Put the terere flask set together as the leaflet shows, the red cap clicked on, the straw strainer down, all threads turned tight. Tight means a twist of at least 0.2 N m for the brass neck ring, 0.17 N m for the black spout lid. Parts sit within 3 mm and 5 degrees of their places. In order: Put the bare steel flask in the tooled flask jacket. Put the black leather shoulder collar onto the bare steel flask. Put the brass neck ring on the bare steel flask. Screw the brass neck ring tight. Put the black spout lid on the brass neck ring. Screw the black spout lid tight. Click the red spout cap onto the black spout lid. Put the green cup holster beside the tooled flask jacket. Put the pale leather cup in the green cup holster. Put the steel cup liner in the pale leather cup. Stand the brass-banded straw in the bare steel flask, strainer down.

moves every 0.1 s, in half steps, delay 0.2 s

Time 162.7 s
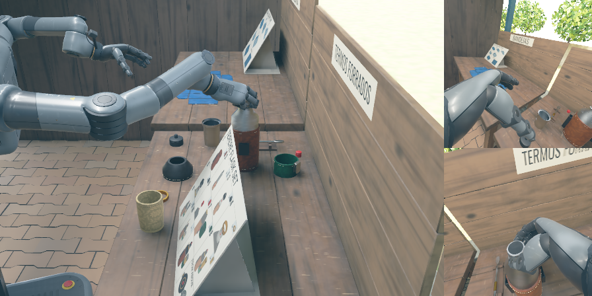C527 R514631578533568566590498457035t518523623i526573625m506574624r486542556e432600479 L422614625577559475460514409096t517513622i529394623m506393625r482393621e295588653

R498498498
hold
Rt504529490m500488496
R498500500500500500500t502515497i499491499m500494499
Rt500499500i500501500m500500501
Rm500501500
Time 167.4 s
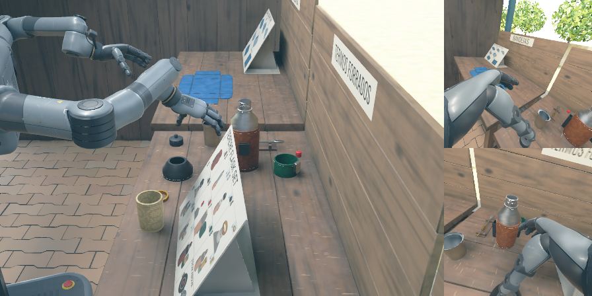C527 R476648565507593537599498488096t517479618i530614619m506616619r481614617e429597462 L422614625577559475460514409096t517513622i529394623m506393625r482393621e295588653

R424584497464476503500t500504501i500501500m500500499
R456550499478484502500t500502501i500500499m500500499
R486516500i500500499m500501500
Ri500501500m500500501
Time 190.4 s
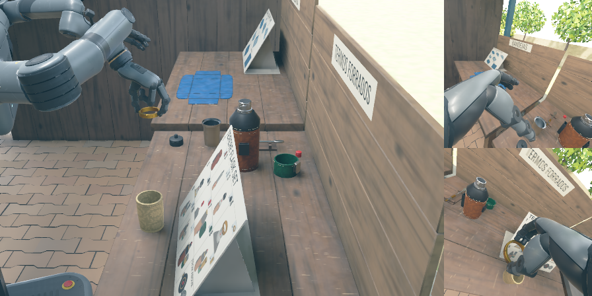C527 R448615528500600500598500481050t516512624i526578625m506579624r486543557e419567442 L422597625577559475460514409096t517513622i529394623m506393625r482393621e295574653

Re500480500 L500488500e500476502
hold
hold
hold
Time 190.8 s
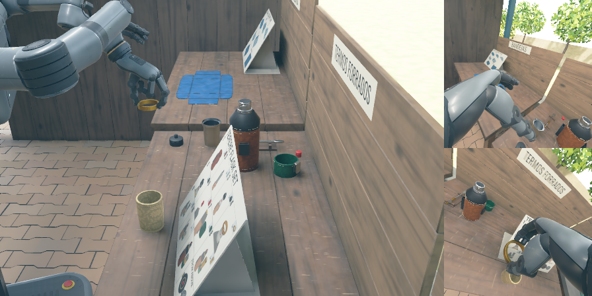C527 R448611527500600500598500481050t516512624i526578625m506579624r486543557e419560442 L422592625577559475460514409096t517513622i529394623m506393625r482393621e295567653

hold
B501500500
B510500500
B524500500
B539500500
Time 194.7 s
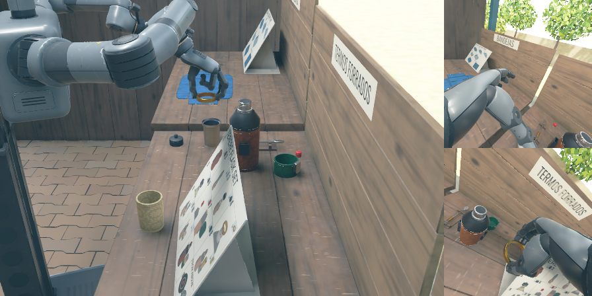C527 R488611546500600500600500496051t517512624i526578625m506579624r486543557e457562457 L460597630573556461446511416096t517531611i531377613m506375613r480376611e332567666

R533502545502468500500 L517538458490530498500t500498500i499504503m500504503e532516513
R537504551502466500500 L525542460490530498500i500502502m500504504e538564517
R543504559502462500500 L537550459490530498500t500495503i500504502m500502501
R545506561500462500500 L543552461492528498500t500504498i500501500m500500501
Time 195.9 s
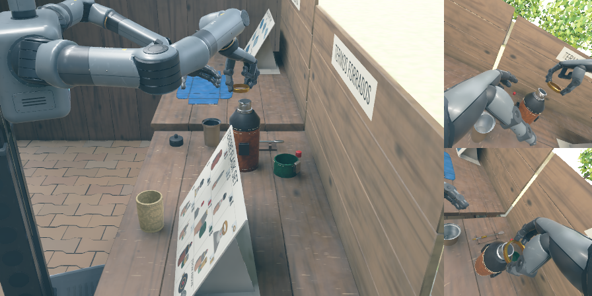C527 R511617576500600499578501563051t517512624i526578625m506579624r486543557e465572475 L480624607542542420411504455096t517517620i530388620m506385619r481382615e367571670

L583576470494520502500
R498498498 L583578468494520502500
L581576468496518500500
L569566463498510500500
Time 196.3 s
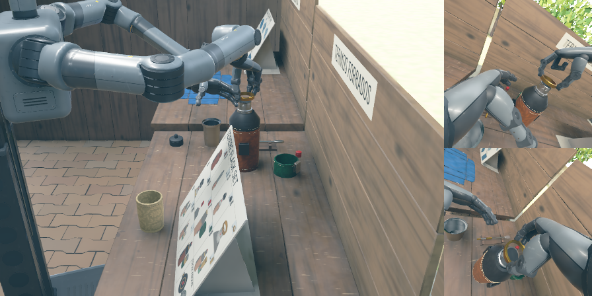C527 R515624580501600499565500576051t517512624i526578625m506579624r486543557e466577479 L496639601529539413405501469096t517524616i530383617m506382618r481382615e394572662

L553554459498504502500
L533540451
L517530442
L513526438
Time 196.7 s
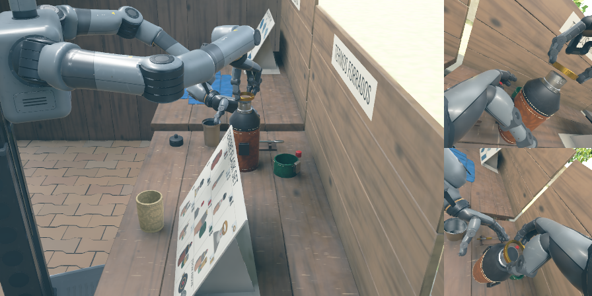C527 R515624579501600499566500575051t517512624i526578625m506579624r486543557e466577478 L510653593519537409402500480096t517524616i530383617m506382618r481382615e412582647

L511522444
L507514468
L502504490
hold
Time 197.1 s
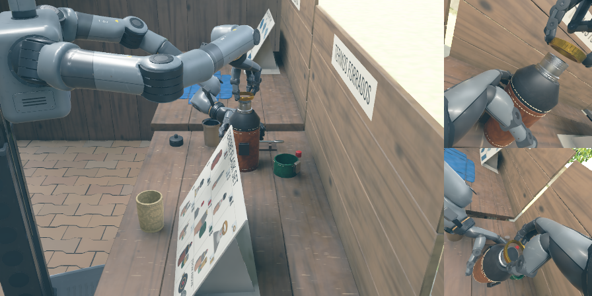C527 R514624579501600499566500575051t517512624i526578625m506579624r486543557e466577478 L514659580520537409402500479096t517524616i530383617m506382618r481382615e417589639

hold
hold
Lt500499500i500502501m500501501
L502498506t500495503i499507504m500506504r501505503
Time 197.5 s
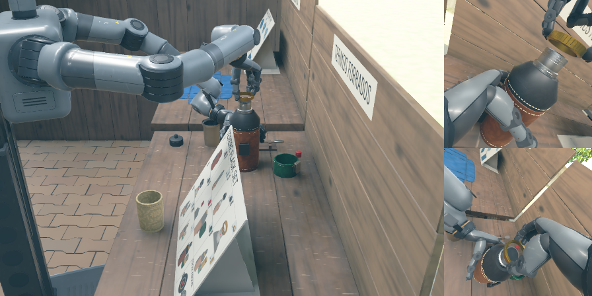C527 R514624579501600499566500575051t517512624i526578625m506579624r486543557e466577478 L514659579520537409402500478096t517524616i530383617m506382618r481382615e417590639

L504494512i499507504
Lt500496502i499507504m500506503r500505503
Lt500500499i499506503m500506503r500504503
Li499506503m500506503r500504503
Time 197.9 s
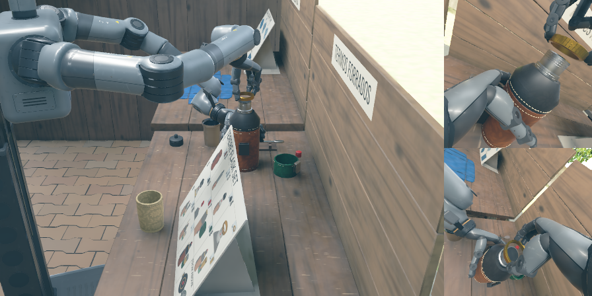C527 R514624579501600499566500575051t517512624i526578625m506579624r486543557e466577478 L515659581520537409402500478096t517519619i530390621m506388622r481387618e417589639

Lt500500499i500501501m500505502r500505503
Lt500496502m500506500r501506502
L498500498t500497503r501506501
Lt500497502m500505500r500505500
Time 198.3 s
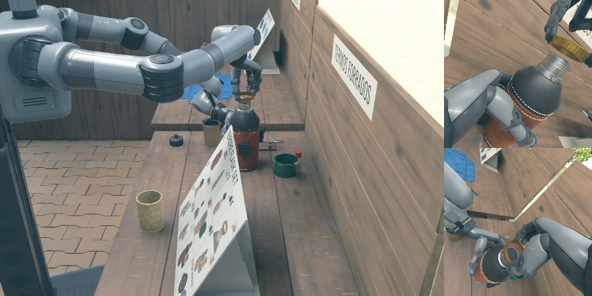C527 R514624579501600499566500575051t517512624i526578625m506579624r486543557e466577478 L515659581520537409402500478096t517519618i529393623m506394625r482392621e417589639

Lt500495502m500501500r500504500
Lt500494502r500504500
Lr500504500
Lt500500501i500501500r500502500
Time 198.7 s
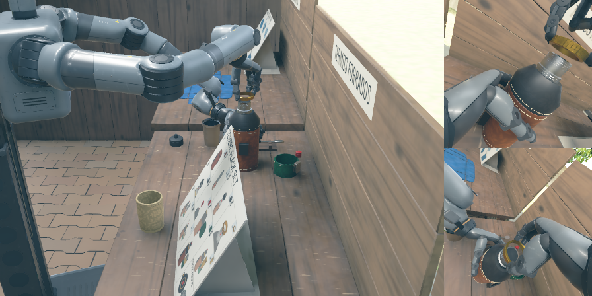C527 R514624579501600499566500575051t517512624i526578625m506579624r486543557e466577478 L515659581520537409402500478096t517514621i529392623m506397624r483399621e417589639

Lt500491502i500507502m500505500
Lt500477504i499514504m500509501r500503500
Lt501464504i499518504m500512501r500504501
Li499517504r500505501
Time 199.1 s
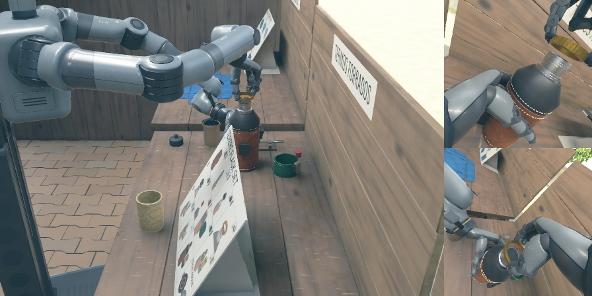C527 R514624579501600499566500575051t517512624i526578625m506579624r486543557e466577478 L515659581520537409402500479096t517515621i529394623m506397624r483400621e417589639

Lt501467503i499519504m500515500r500506501
Lt501468504i499518504m500515500
Li499518504
R500502500
R500510500498500502500
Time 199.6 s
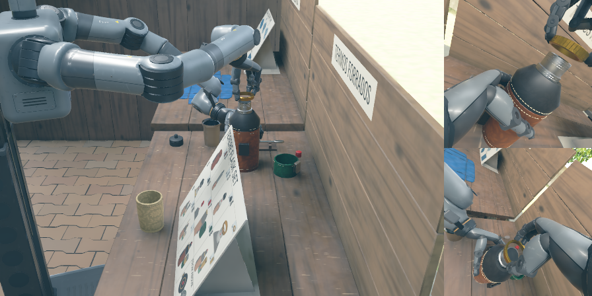C527 R514624579501600499566500575051t517512624i526578625m506579624r486543557e466577478 L515659581520537409402500478096t516510622i529397624m506398624r483401621e417589639

R500518498
R498524500
R498524500
R500524500
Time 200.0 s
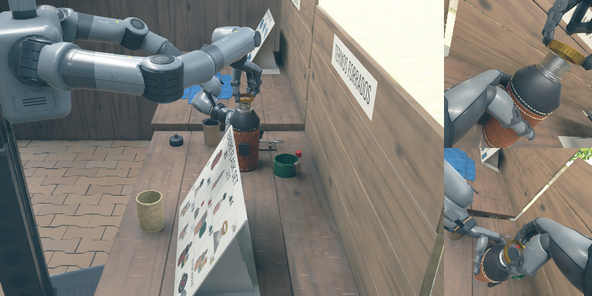C527 R514626579500600499566501575051t517512624i526578625m506579624r486543557e466578479 L515659581520536409402500478096t516511622i529397624m506399624r483401621e417589639

R500522500
hold
hold
R500500498 Lt503466504i499517504
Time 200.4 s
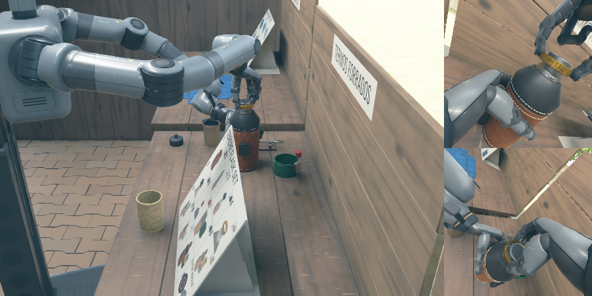C527 R514632579500600499566501575051t517512624i526578625m506579624r486543557e466580479 L515659581520536409402500478096t516511622i529397624m506399624r483401621e417589639

hold
hold
R500498500
hold
R500496500
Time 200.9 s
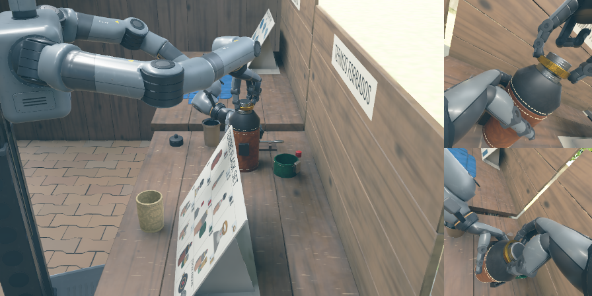C527 R514632579500600499566501575051t517512624i526578625m506579624r486543557e466580479 L515659581520536409402500478096t517511622i529395624m506399624r483402621e417589639

hold
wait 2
R498502498
R498504498
R500506498
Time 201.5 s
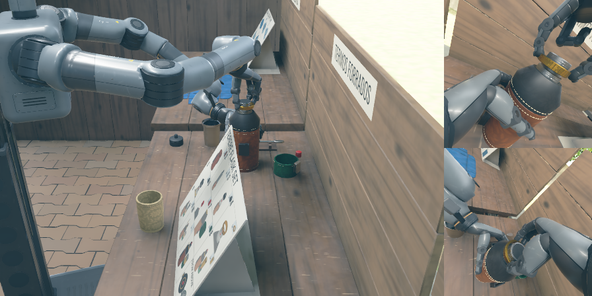C527 R514632579500600499566501575051t517512624i526578625m506579624r486543557e466580479 L515659581520536409402500478096t517511622i529395624m506399624r483402621e417589639

R500508498
R500510498
R498510500
hold
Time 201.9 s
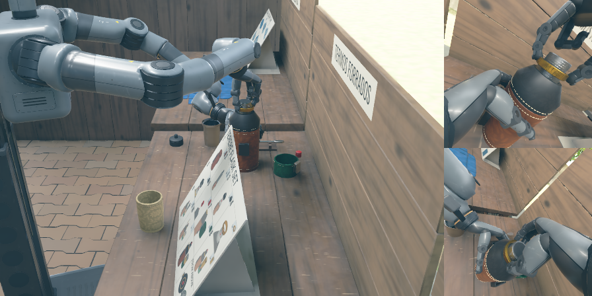C527 R514634579500600498566501575051t517512624i526578625m506579624r486543557e465581479 L515659581520536409402500478096t517511622i529395624m506399624r483402621e417589639

hold
hold
R500508498498536502500e502494508
R502512498498576502500e506492526
R500514498498596502500
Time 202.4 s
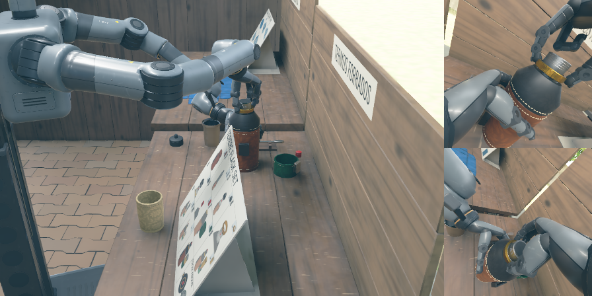C527 R514634579500600499566501575051t517511624i526578625m506579624r486543557e465581479 L515659581520536409402500478096t517511622i529395624m506399624r483402621e417589639

R500514498498604502500
R502512498498610502500
R500512498498612502500
R498512498498610502500
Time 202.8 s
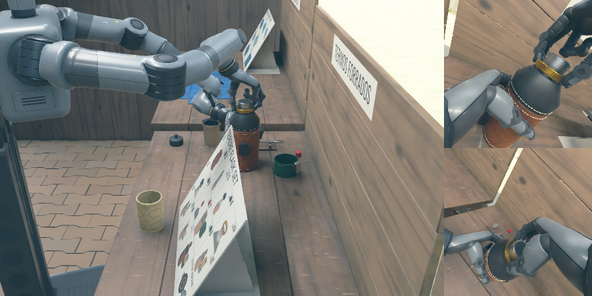C527 R515635579498600500598502521050t516511624i526578625m506578624r486543557e467578487 L515659581520536409402500478096t517511623i529395624m506399624r483402621e417589639

R498512498496610502500t504535492i499484497m500484496
R496514498496610502500
R496512500498608502500e468494611
R496512500500582502500t502518498i500492499m500492499
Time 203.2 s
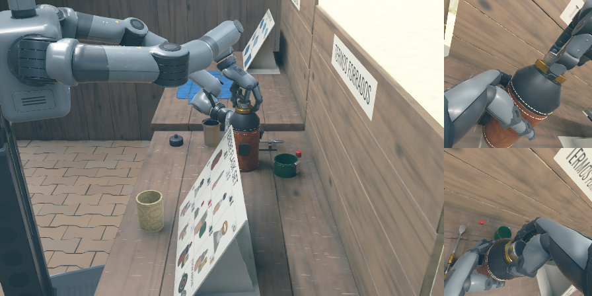C527 R515634578499600501582502443050t516511624i526578624m506578624r486543557e466578507 L515659581520536409402500478096t517511622i529395624m506399624r483402621e417589639

R496512500500540502500t500499500i500499500m500499500 Lt503467504i499518504r499505501
Ri500501500m500501500
R498512500t500498500i500501500m500501500 Li499518504r499505501
Rt500499500i500501500m500502500 Li499517504r499504501
